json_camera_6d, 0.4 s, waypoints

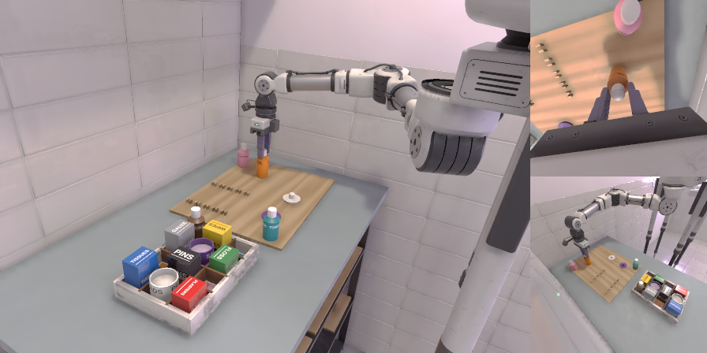R -5 -85 1222, -5 90 44, 47 -37 80, 31. Base. Camera 562, 6 -90 -44
{"arm": {"position": [-0.005, -0.085, 1.222], "rotation": [-0.884, -0.245, 0.399, 0.465, -0.369, 0.805], "gripper": 0.031}, "base": [0.000, 0.000, 0.000]}

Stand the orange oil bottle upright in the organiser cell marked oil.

{"arm": {"position": [-0.006, -0.084, 1.221], "rotation": [-0.890, -0.239, 0.389, 0.453, -0.367, 0.812], "gripper": 0.000}, "base": [0.000, 0.000, 0.000]}
